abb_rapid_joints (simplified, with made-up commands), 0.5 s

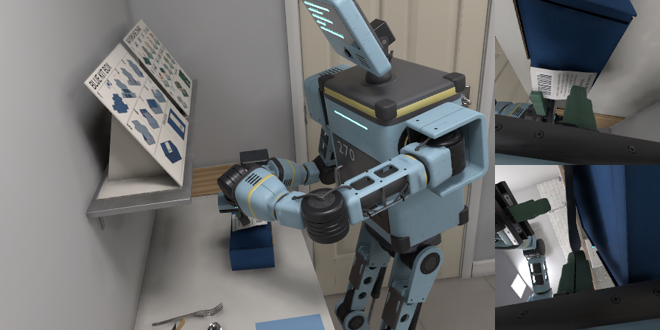R joints -1 20 6 114 101 -77 21, 334 -162 977, 21 97 -11, -8 -10 -99, 0. L joints 87 9 -87 82 -82 64 -42, 424 -111 1009, -15 -49 -86, 94 -34 3, 0. Torso joints 516. Base. Camera 736 1066 1759, -26 -86 -43, -94 34 -11
T_ROB_R: MoveAbsJ [-1.0,20.0,6.0,114.3,100.8,-77.5,21.2], v10, fine, tool0;
T_ROB_R: g_MoveTo 0.0;
T_ROB_L: MoveAbsJ [87.0,9.2,-87.2,81.7,-81.7,64.4,-42.2], v10, fine, tool0;
T_ROB_L: g_MoveTo 0.0;
Set_torso [515.5];
Set_base [0.0,0.0,0.0];

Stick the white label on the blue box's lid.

T_ROB_R: MoveAbsJ [-1.9,18.1,6.1,110.3,102.7,-77.8,16.1], v40, fine, tool0;
T_ROB_R: g_MoveTo 0.2;
T_ROB_L: MoveAbsJ [83.5,-0.4,-89.1,70.0,-83.8,61.6,-44.4], v150, fine, tool0;
Set_base [-0.1,-0.1,0.0];
